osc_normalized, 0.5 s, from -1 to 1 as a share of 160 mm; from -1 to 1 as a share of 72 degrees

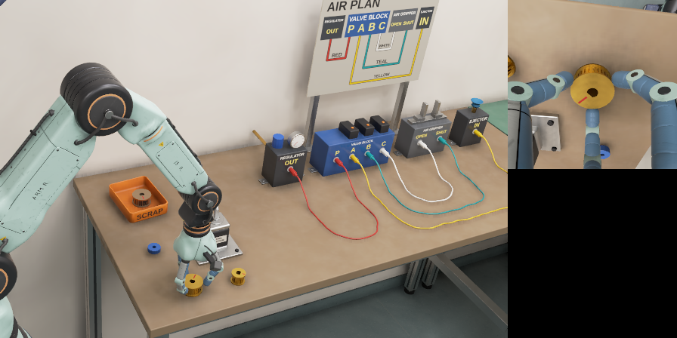R 430 26 899, 0 0 -100, -90 43 0, 50, tips 0 -32 147, 29 17 147, -29 17 147. Base. Camera -137 -1049 2031, 45 70 -55, 87 -48 11

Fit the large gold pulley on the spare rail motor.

[-0.002, 0.000, -0.023, 0.000, 0.000, 0.000, 0.63, 0.000, 0.165, -0.076, -0.202, -0.125, -0.115, 0.204, -0.120, -0.116, 0.000, 0.000, 0.000]
